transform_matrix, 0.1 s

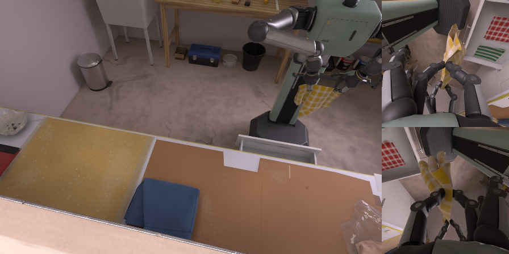R 291 -70 1022, -31 28 -91, -95 -1 32, 0, tips 0 -7 146, 23 89 140, 0 9 148, -23 78 145. L 292 70 1045, -29 -28 -92, 95 1 -31, 0, tips 0 9 146, 23 -77 145, 0 -6 148, -23 -78 145. Base. Camera 1455 -513 1979, -59 -13 -79, -23 97 1
right matrix: -0.082 -0.949 -0.305 0.291 -0.961 -0.006 0.276 -0.070 -0.264 0.316 -0.911 1.022; gripper: 0.000; thumb: 0.000 -0.007 0.146; index: 0.023 0.089 0.140; middle: 0.000 0.009 0.148; ring: -0.023 0.078 0.145
left matrix: -0.098 0.952 -0.291 0.292 0.961 0.014 -0.277 0.070 -0.260 -0.307 -0.916 1.045; gripper: 0.000; thumb: 0.000 0.009 0.146; index: 0.023 -0.077 0.145; middle: 0.000 -0.006 0.148; ring: -0.023 -0.078 0.145
base: 0.000 0.000 0.000

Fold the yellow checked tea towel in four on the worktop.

right matrix: -0.082 -0.949 -0.306 0.290 -0.961 -0.006 0.277 -0.068 -0.264 0.316 -0.911 1.023; thumb: 0.000 0.019 0.130; middle: 0.000 -0.029 0.122
left matrix: -0.098 0.952 -0.292 0.291 0.961 0.014 -0.277 0.072 -0.260 -0.307 -0.915 1.046; thumb: 0.000 -0.018 0.130; index: 0.023 -0.078 0.145; middle: 0.000 0.033 0.121; ring: -0.023 -0.077 0.146
base: 0.005 -0.005 0.000
